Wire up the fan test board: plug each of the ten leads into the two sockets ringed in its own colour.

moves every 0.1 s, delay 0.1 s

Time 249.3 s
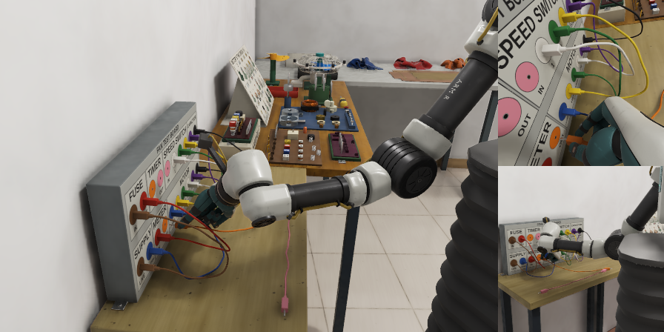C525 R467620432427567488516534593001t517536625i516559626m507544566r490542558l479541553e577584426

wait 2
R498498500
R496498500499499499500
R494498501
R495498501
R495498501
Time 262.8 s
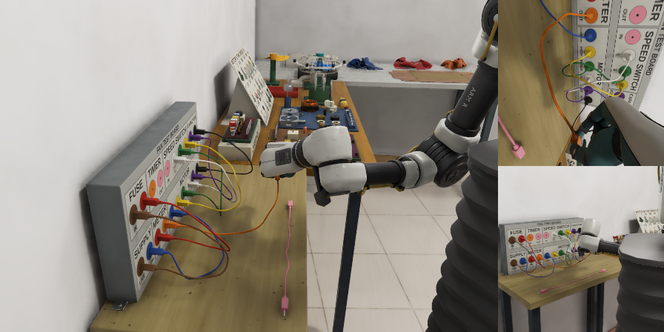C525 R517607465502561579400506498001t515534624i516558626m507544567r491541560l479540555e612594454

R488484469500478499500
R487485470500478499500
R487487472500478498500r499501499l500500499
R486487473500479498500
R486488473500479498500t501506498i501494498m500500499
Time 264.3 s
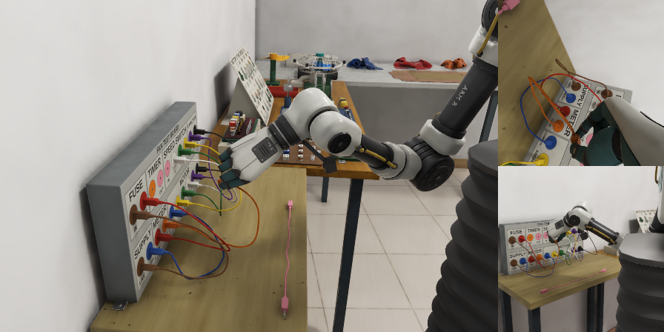C525 R487593428436562545453515413001t515535624i516558626m507545563r490543556l478542551e595591449

R465494478502478498500
R464495481501480498500
R465496486501483499500
R469497492500486499500
R476497497500490500500
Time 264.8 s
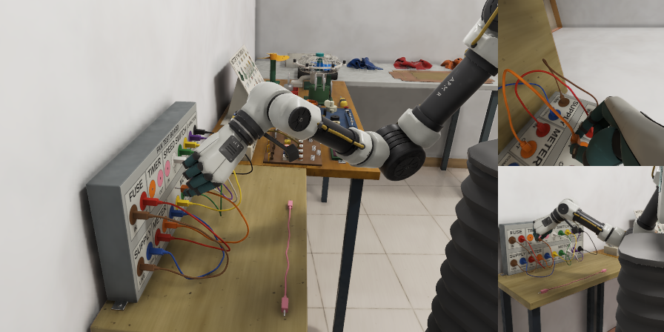C525 R470592420427563526481518403001t515535624i516557625m507545563r490543556l478542551e578584448

R484497500499494500500
Rt501507498i501493498r500500499
Rt501504499i500496499m500500501r500500501l501499500
Rm500500502l501499501
Rr500499502l501499502
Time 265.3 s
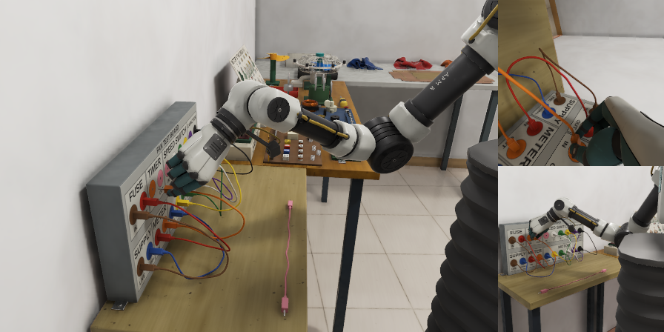C525 R465592420426564521487517402002t515535624i516558626m507545564r490543557l478541552e575581449

Rm500499502r500499502
R501499500
R498499500500500498500
R494498500500501496500
R493497500
R494498499500501498500
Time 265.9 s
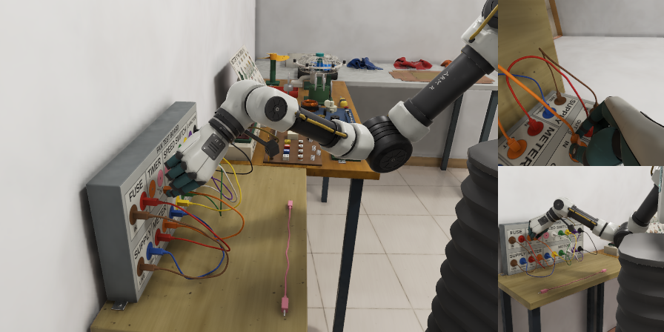C525 R464592420428566522487517402001t515535624i516558626m507544566r490542559l479541553e572580447

R495499500
R495497500
hold
hold
Rt500505498i501494498
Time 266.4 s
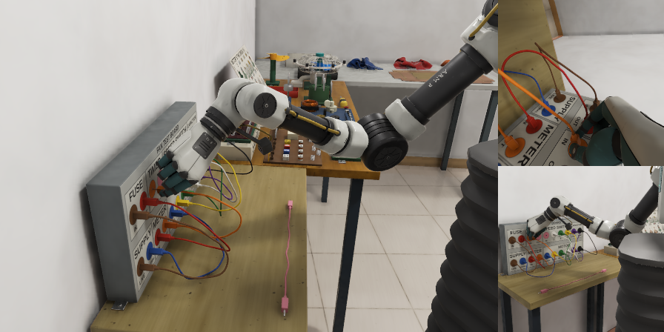C525 R461592420429567522486517402001t516535624i516558626m507544566r490542559l479541553e570578446

Rt500506498i501493498r500500499
Rt500508497i502492497m500501499l500500499
Rt500507498i501493498r500501498
Rt500513496i502487495r500501499
R501498500i502486495m500500499
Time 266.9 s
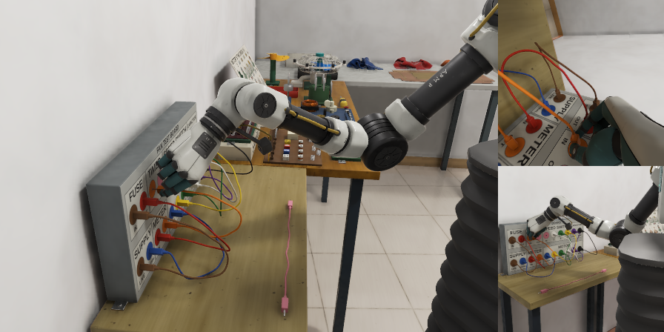C525 R461592420429567522486517402001t516535624i516558626m507545565r490542558l478541552e570578446

R499498501500498500500t501516494i503483493r500500499l500501499
R497498502500496499500t501512496i502488495m500500498
R494498503500494499500t501515495i502485494
R492497503500493499500t502518494i503482493r499501499
R491497504500493499500t502520492i504479491
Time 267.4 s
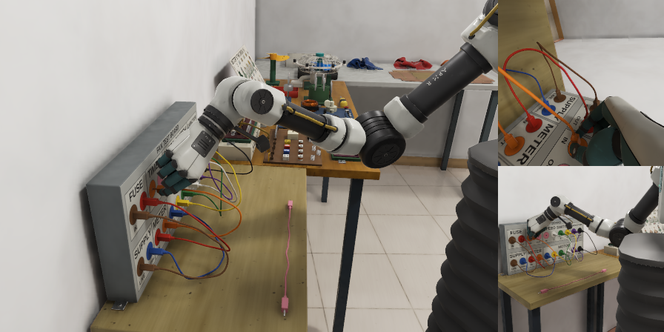C525 R460592421429568518492517402000t516536624i516557625m507545563r490543557l478542551e568576448

R491497504500494500500t501523490i504476489
R491498504500495500500t501525489i505474487
R490498504500496500500t500525489i505472486
R488498504500496500500
R487498505500496500500t500525489
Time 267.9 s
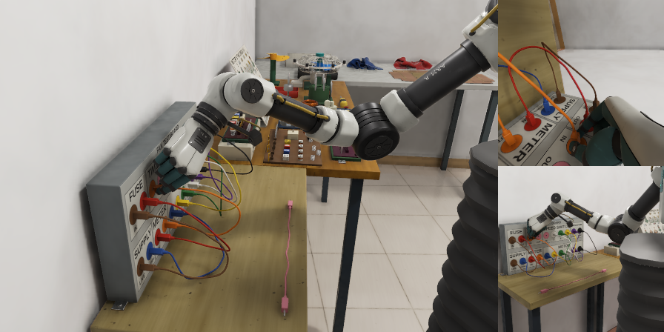C525 R459591421429569511501517401000t518538623i517558625m507545563r489543556l478542551e565573450

R487498504
R488499504501499501500
hold
hold
hold
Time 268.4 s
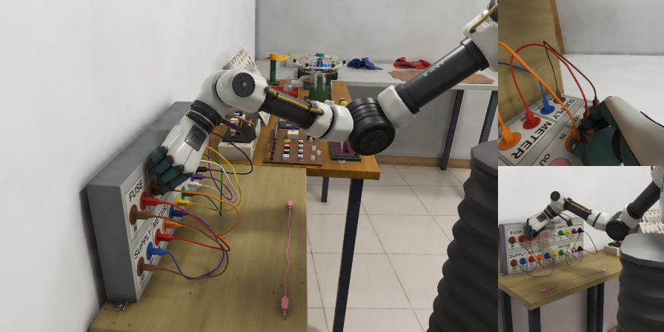C525 R457591422429570508505517402000t521540622i517560626m507545563r489543556l478542551e563571450

R499499500
R505499498
R505499497
R504499498
hold
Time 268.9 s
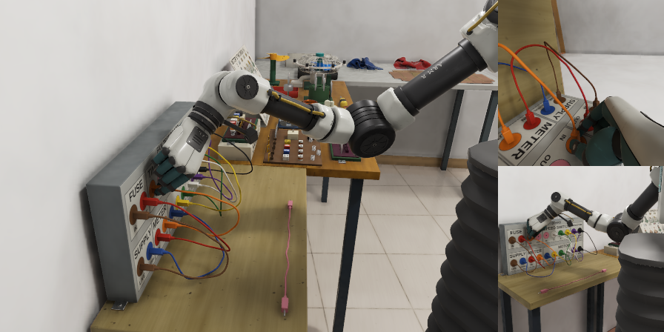C525 R458591422428569509504517402000t519539623i517560626m507545563r489543556l478542551e565573451

Rt501523489
Rt501521491i504472488
Rt500511496i501486495
R502498499t500501500i501500500
Rt500498500i501503500
Rt500497500i500504500
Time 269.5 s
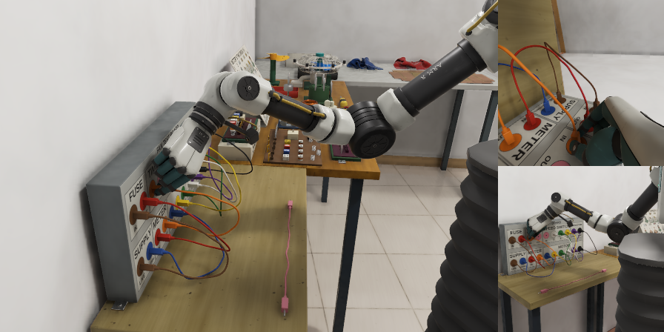C525 R459592421428569509504517402000t518537623i516561626m507545563r489543556l478542551e565573450

R505495498t499493500i499505499m500499503r500499502l500499501
R511491497500502500500t498492500m500499506r500498505l501498505
R519485497500504501500t498494501i499502500m499500506r500499504l500499503
R529482498500508501500m499500503r501497504l501498503
R537482501500512501500m500500502r501498504l501498503
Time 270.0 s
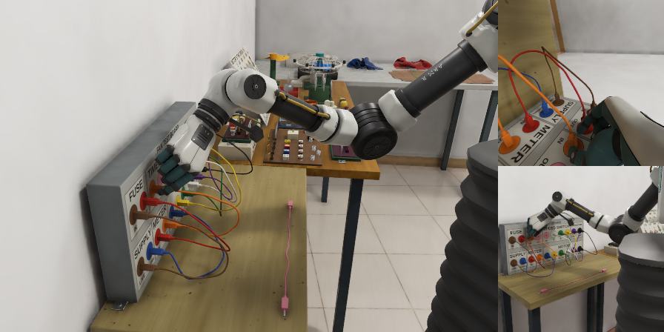C525 R463588421428569511501517401012t516528624i515567626m506544569r490541561l478540555e569576453

R542486505499517502500m500501503
R542492510499520502500m500501503r500500502
R540497514498521502500m500500502r499500502l500500501
R536501518499522502500m500500502
R533505521499522502500r500501501l500501501
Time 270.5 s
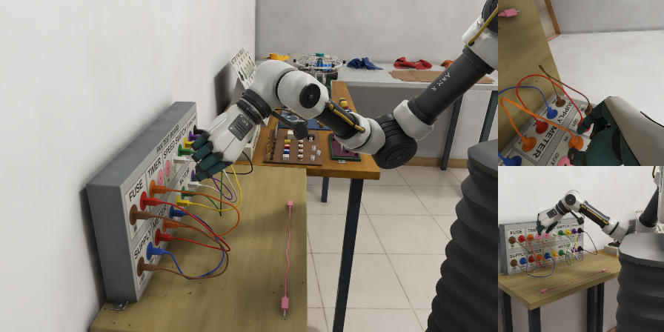C525 R481584425432567530473515405012t516528624i515566626m506544572r490539565l479538558e585584458

R530509523499522502500m500500502
R528511525500522502500l500501501
R527514526500522502500
R527515526500522502500
R526517526500522502500
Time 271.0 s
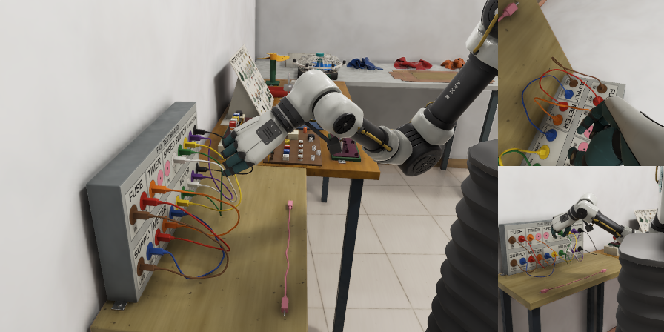C525 R495590438445566551441512420012t516528624i515566626m507544574r490540566l478539559e600590460

R526518526500522502500
R525519527500522502500
R525519527500521503500
R524520526500521503500
R524520526500522503500
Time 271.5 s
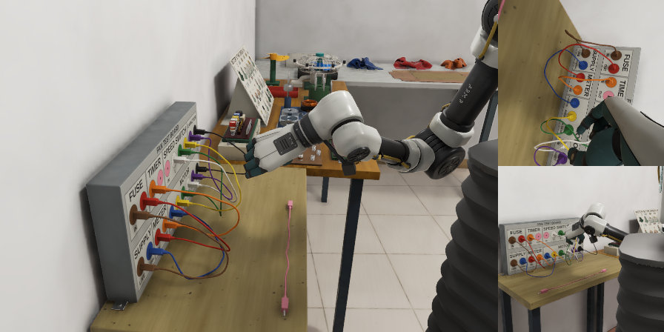C525 R508599451463565567417509445012t516528624i515566626m507544574r490540566l478539560e614591462

R523520525500522502500
R522521525500522502500
R522522525500522502500
R521523525500522503500
R520523524500521503500
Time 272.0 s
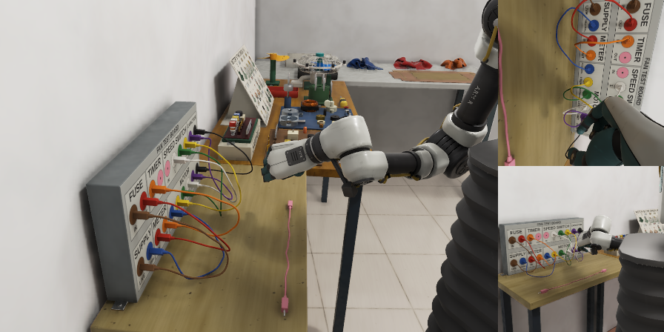C525 R520609464486564575403505478012t516528624i515566626m507544574r490540566l478539560e621591463

R518524521500521503500
R515524518500520502500
R510523512500519502500
R505518507500514502500
hold
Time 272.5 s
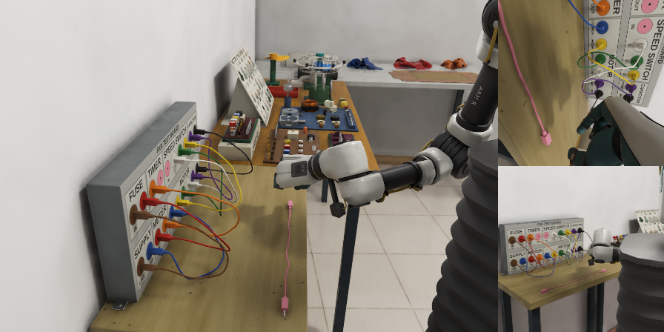C525 R528621473508564576401500510012t516528624i515566626m507544574r490540566l478539560e622592460

hold
hold
R500499499500500500500
R500500500
R500508502
R500517504
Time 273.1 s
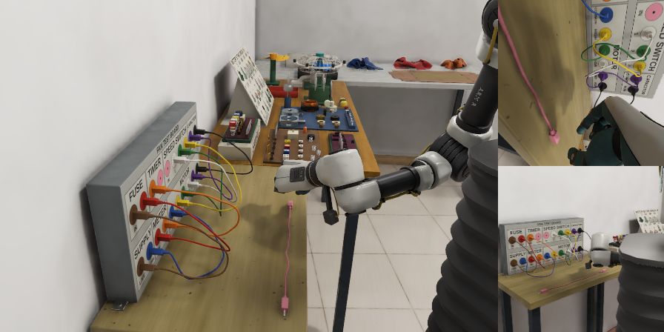C525 R528623473510564576401500514012t516528624i515566626m507544574r490540566l478539560e622592460

R501521504
R501519502
R500514500
R500511499
R500506499
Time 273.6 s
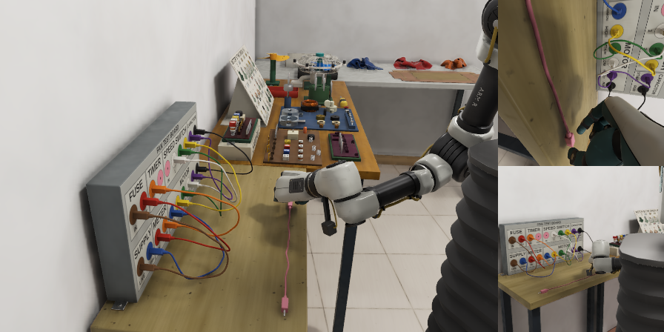C525 R528631475510564576401500514012t516528624i515566626m507544574r490540566l478539560e622593459

hold
hold
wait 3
R499499499
hold
hold
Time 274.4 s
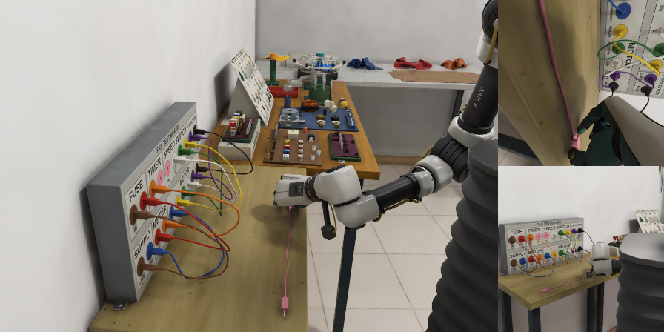C525 R528633475510564576401500514012t515528624i515566626m507544574r490540566l478539560e622593459

hold
R500498499t500505500i501493500
hold
Rt500505500i501493500
Rt500505500i501493500
R500499499t500504500i501493500
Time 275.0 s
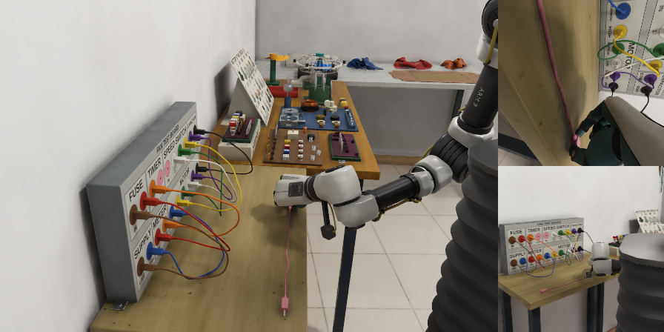C525 R528633475510564576401500514003t515533625i516559626m507544574r490540566l478539560e622593459

Rt500502499i500496498
Rt501506498i501493497m500500499r500500499l501500499
Rt501511496i501489495m500500497r500500497l501500497
Rt501508498i501493498
R500494499500498500500m500500497r500500497l500500497
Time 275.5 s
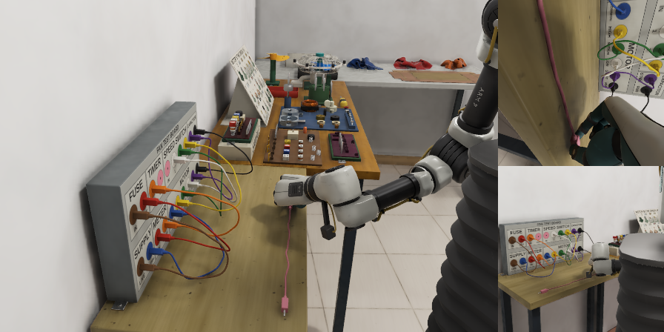C525 R528633475510564576401500514001t515534624i516556626m507544572r490540564l479539557e622593459

R500487499500496500500t500505498i501495498m500500497r500500497
R501476497500492501500m500500497l500501498
R502466494499487501500m500500497r500501498
R501461488499483501500l500501499
R498459483499480501500
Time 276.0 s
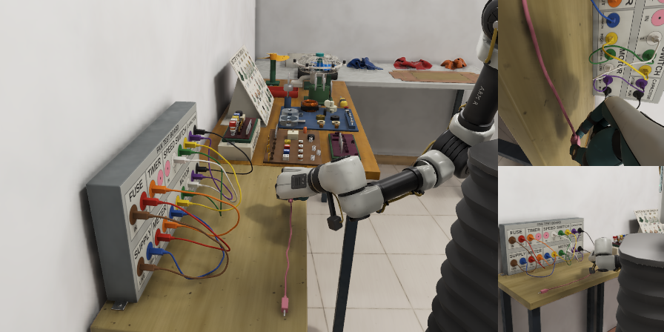C525 R528624474500565576400499501002t515534624i516557625m507544568r490541560l479540554e627590466

R493462478499478501500
R488465476498478502500
R483469474498478502500
R479471473498478502500
R476472471498477501500
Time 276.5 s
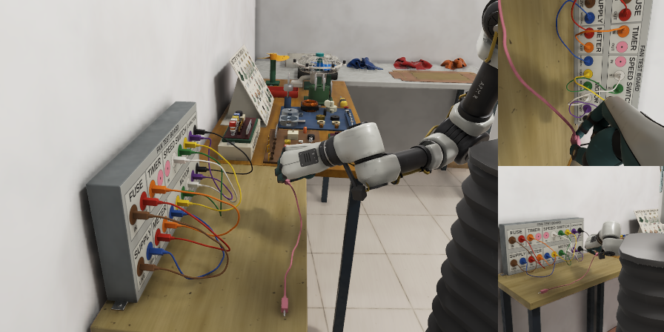C525 R522608463473566570406496467002t515534624i516557625m507544567r490541560l478541554e627586474

R474474470498477501500t501506499
R474475470498478502500t501507498i501493498m500500499r499501499l500500499
R474476470498478502500t501509498i501492498m500500498r499501498
R473478470498478502500t501510497i501491497m500500497l500501498
R471479471498478501500t502510497i502490496r500501498
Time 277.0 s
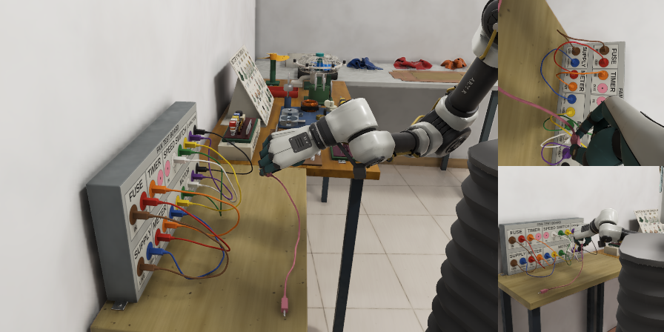C525 R509596450449567553424492436001t515534624i516557626m507544566r490542558l478541553e616583479

R469481473498478502500t502511497i502488496m500501498r500501498l500501498
R467482475498478502500i502489496
R464486478498477502500
R461490481498477501500m500500499
R458496485498478502500
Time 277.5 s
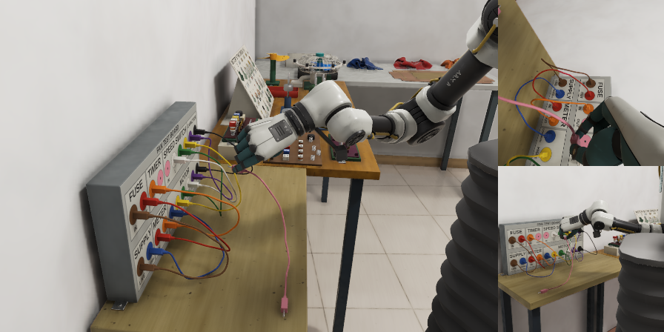C525 R493589437432567530451489413002t515534624i516556625m507545563r490543556l478542551e600577484

R457503488498479502500
R458507492498481503500
R461508495497484503500
R467506497497488503500
R474503498498491502500
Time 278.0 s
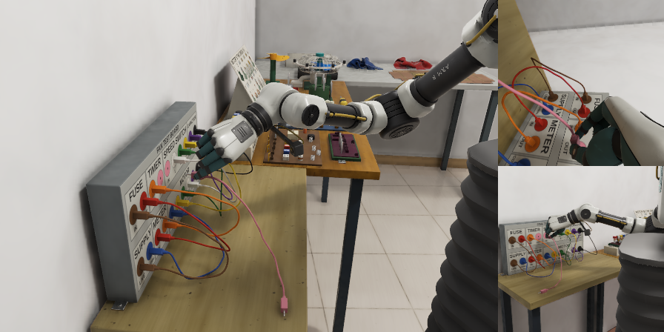C525 R473591433424564505480485403002t515534624i516556625m507545563r490543556l478542551e586574479

R483500498499494502500
R492499499t501510497i501491497
Rt501506498i500494498
Rt501505499i500496499m500499502r500500501l501499501
Rm500499503r500499502l501499502
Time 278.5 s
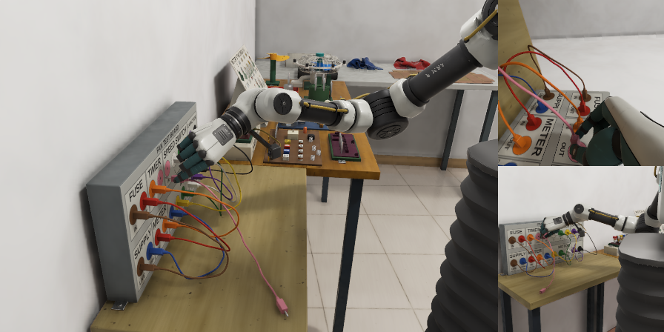C525 R466592432422563499487483402002t515534624i516557626m507545563r490543556l478542551e582573477

hold
Ri501494498m500500502r500499502l500499502
hold
R502499499
hold
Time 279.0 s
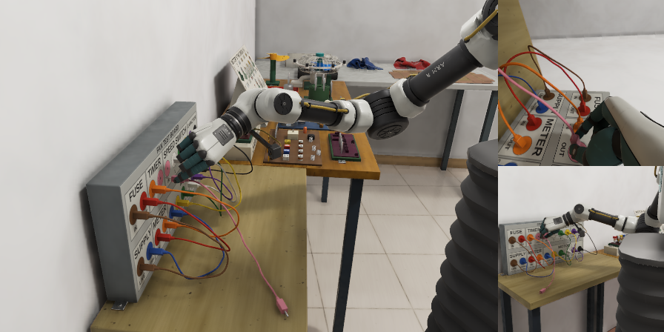C525 R467592432422563499487483402002t515534624i516557626m507544566r490541559l478540554e582573477

hold
hold
R498497499500500497500
R494497499499499495500
R492496499
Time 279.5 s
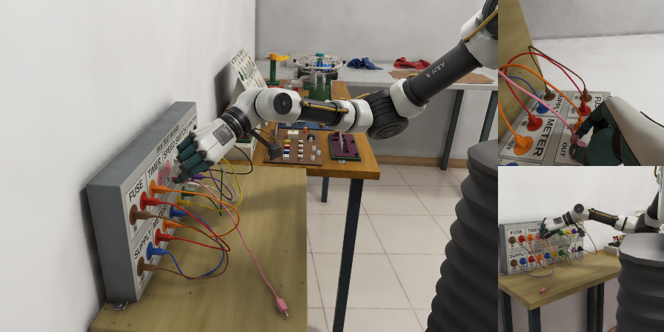C525 R466592432424565499487483402002t515534624i516557626m507544566r490541559l478540554e580573476

R494498500
R495498500
R496498500
R497497499
hold
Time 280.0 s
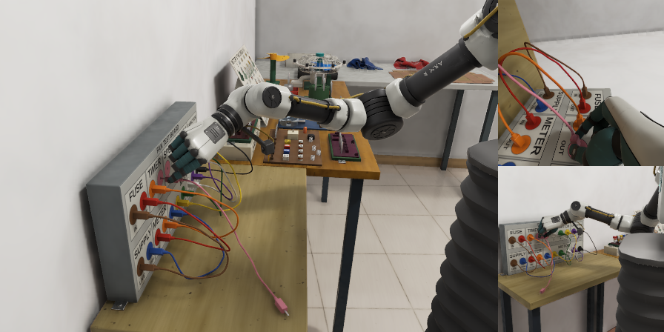C525 R463592432425566498487482402002t516534624i516557626m507544566r490541559l478540554e578572474

Rt500506498
R500499500t499507498i501493498
Rt499508497i501492497m500500499r500501499l501501499
Rt500515495i502485495
Rt502523491i504477490r500501499
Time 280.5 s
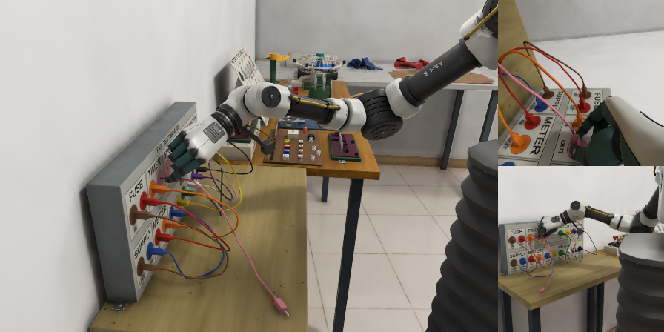C525 R463592433425566498487482402001t515534624i516557626m507544566r490542559l479541553e578572474

R499499501500498500500t503529488i506472486m500500498r500500498l500500499
R496499502500496500500r500501498
R494498503501494501500t502526489i504474487m500501498l500501498
R492498504501494502500t503528487i506472485r500501499
R491499504501494502500
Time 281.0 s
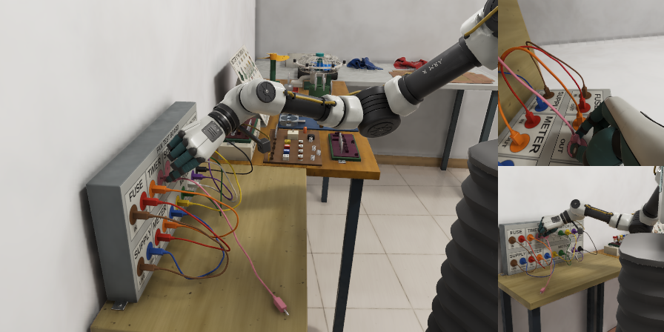C525 R462592433425566493493483402000t515536624i517556626m507545563r490543557l478542551e575570474

R491499504500494501500
R490499504500495501500t502527488
R489499504500495501500
R488499504501496502500
R486499504501497502500
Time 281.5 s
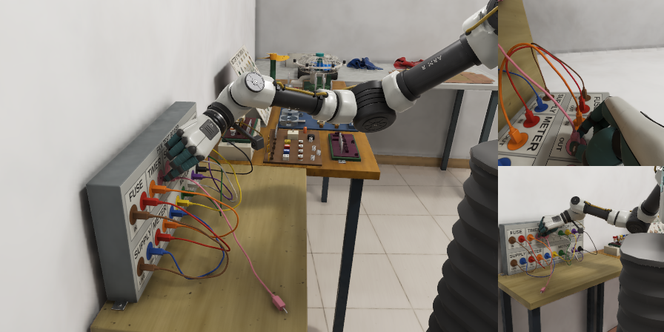C525 R461591434426565486503482402000t518537623i516557626m507545563r490543556l478542551e572567474

R486499504501498502500
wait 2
R492499503
hold
R493499502
R499499499
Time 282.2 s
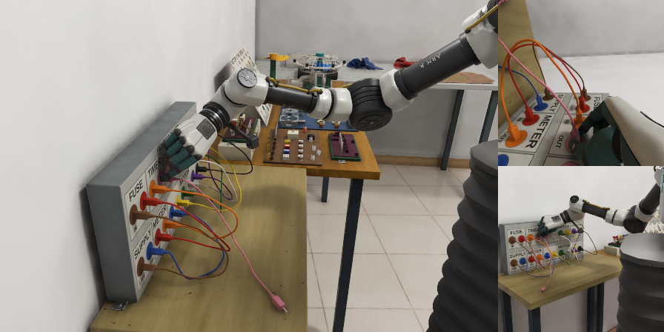C525 R459592434426565484506482402000t521539623i516559626m507545563r490543556l478542551e570566473

R505498497
R505498496
R504498497
Rt500522490i505472487r500500499
Rt500519492i505475489m500500499
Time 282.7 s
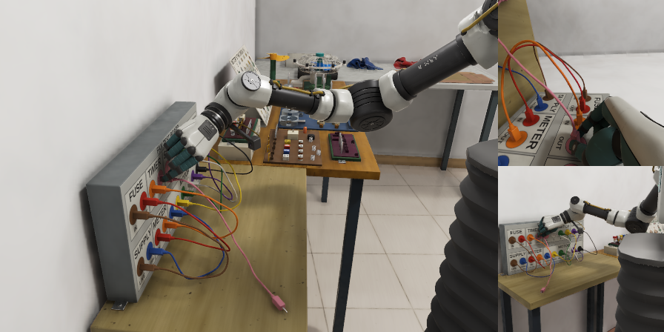C525 R460592434425564485505483402000t519538623i516559626m507545563r490543556l478542551e572567475

Rt500516494i504478492
Rt500508497i502489496
R502498499t500501500i499500500m500500501
Rt500499500i499503500m500500501
Rt500497500i499504500
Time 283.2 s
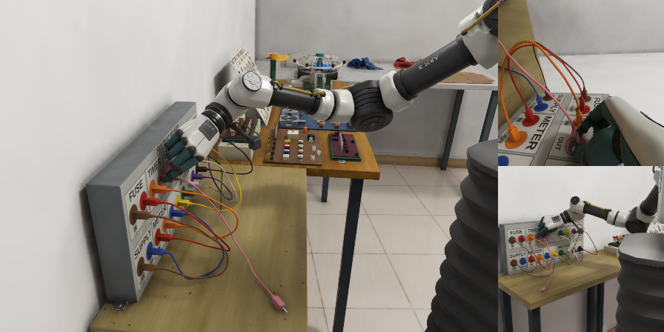C525 R460592434425564485505483402002t518536624i516560626m507545563r490543556l478542551e572567474

R505495500500500499500t499493500i499507499m500500502r500499502l500499501
R510490501500501499500t498492500i499505499m500498506r500499504l501497503
R518484501499503496500t497495500m500499504r500497505l500499504
R528480499497504492500m500498505r500498506l500499503
R534481494495506488500m499498504r500500504l500501504
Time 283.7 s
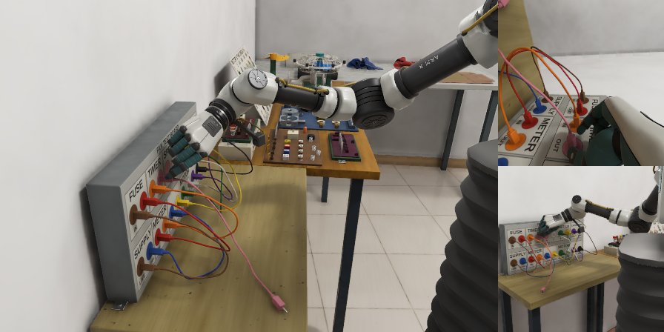C525 R464588434427567486502482402012t516528624i515566625m507544568r490541560l478540554e576565481

R537485490493507484500m499499504r500500504l501499504
R536491485492508482500t500500501l501499504
R534495483492509481500i500499500m500501502
R532499482492509481500r500500501l500500501
R531502481491508481500
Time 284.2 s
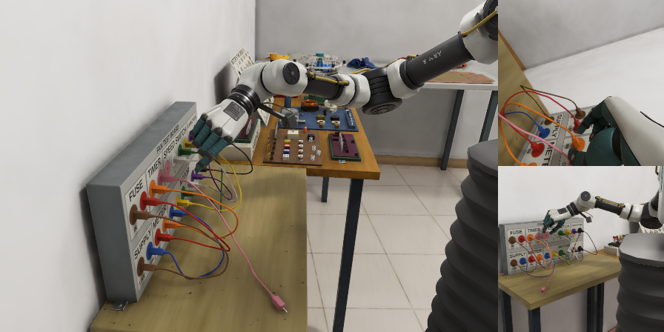C525 R481584428444582486484472405012t515528625i515566625m506543573r490540565l479539559e583562489

R530506481491508481500m500501501
R529510481491508481500
R527512481492508481500
R526515481492508481500
R524518481492508481500
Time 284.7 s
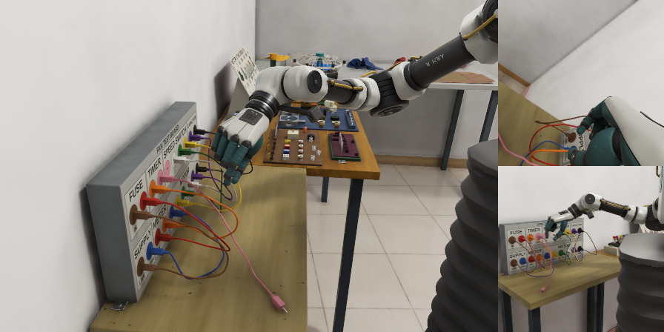C525 R495589420469593479463468413012t515528625i515566625m506544574r490540566l479539560e587566488

R522521482491508481500
R521523481491509481500
R520524481491509481500
R518525481492509482500
R516526482492508482500
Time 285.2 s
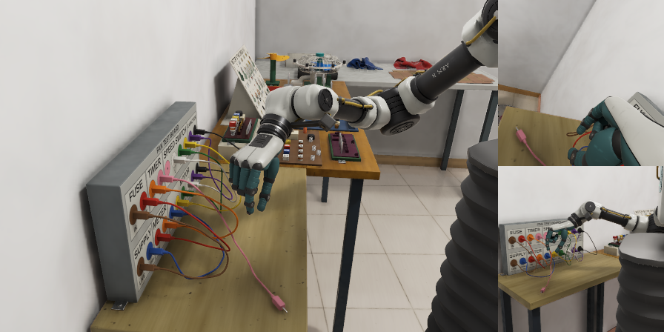C525 R506600411494594467441470425012t515528625i515566625m506544574r490540566l479539560e592576480

R513526484492508482500
R510526486492509481500
R506525489492509481500
R502524491492508481500
R497522494492508481500
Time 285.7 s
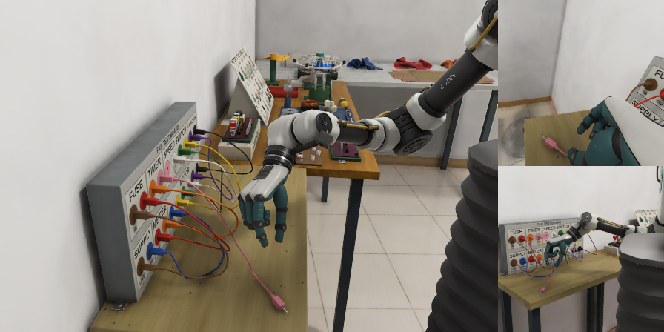C525 R512612404516587454424481438012t515528625i515566625m506544574r490540566l479539560e595583471

R493521497492509482500
R493520497493509482500
R495520495493508483500
R499516493494506487500
R500508495497504493500
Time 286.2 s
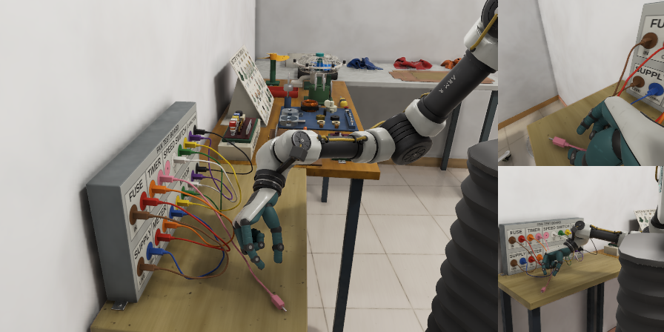C525 R510622401533573440414498450012t515528625i515566625m506544574r490540566l479539560e592585464

hold
hold
hold
R506506484500499501500
R511513470
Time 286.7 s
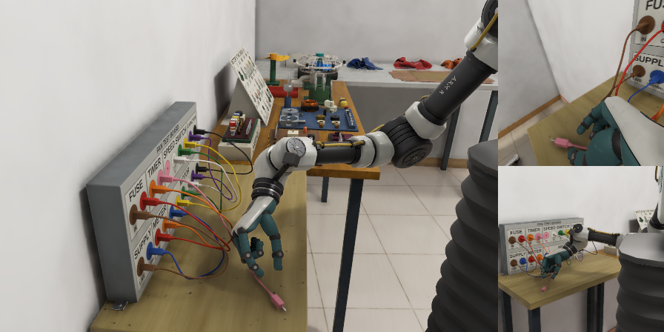C525 R510624400534571438412500452012t515528625i515566625m506544574r490540566l479539560e592586463

R511517468
R507516480
R503514493
R502512498500499500500
hold
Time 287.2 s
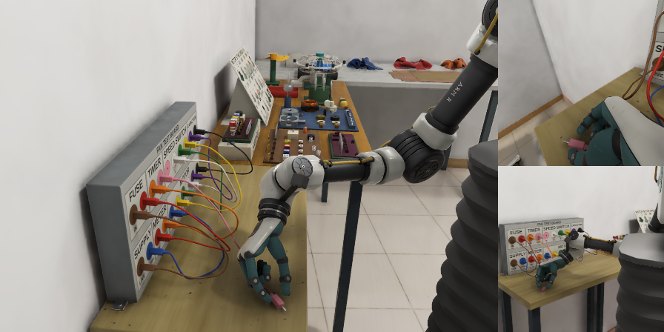C525 R513631391534571438413500451012t515528625i515566625m506544574r490540566l479539560e594590453

hold
hold
R501499499t499500499
Rt499506499i500495500
Rt499505500
Ri500495500
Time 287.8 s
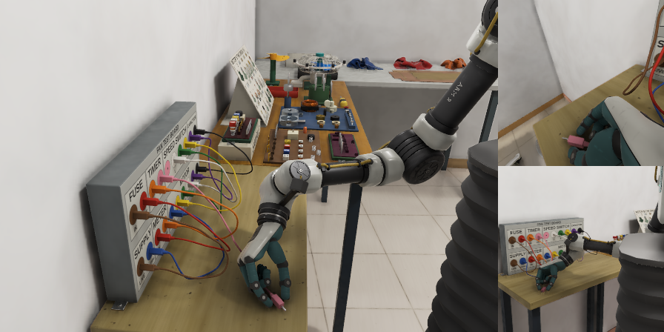C525 R513633391535571438413500450006t516531624i515562626m506544574r490540566l479539560e594590453

Rt499504500i500495500
Rt499505500i500495500
Rt499505500i501494500
Rt499503499i500496499
Rt500509497i502491497m500500499r500500499l500500499
